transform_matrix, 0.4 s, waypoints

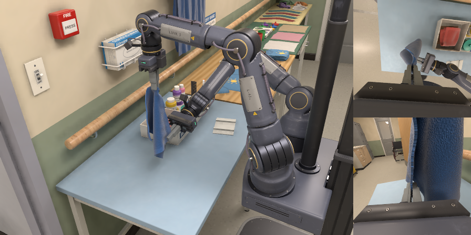R 457 193 165, 8 96 -25, 100 -9 0, 3. L 493 202 377, 0 0 -100, 11 -99 0, 4. Base. Camera -128 1002 830, 48 -72 -50, -84 -53 -4
right matrix: 0.021 0.996 0.084 0.457 0.251 -0.086 0.964 0.193 0.968 0.001 -0.252 0.165; gripper: 0.003
left matrix: 0.994 0.111 -0.003 0.493 0.111 -0.994 -0.005 0.202 -0.003 0.004 -1.000 0.377; gripper: 0.004
base: 0.000 0.000 0.000

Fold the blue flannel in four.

right matrix: 0.021 0.997 0.070 0.460 0.330 -0.073 0.941 0.183 0.944 0.003 -0.331 0.174; gripper: 0.000
left matrix: 0.962 0.271 -0.001 0.493 0.271 -0.962 -0.005 0.208 -0.002 0.004 -1.000 0.377; gripper: 0.000
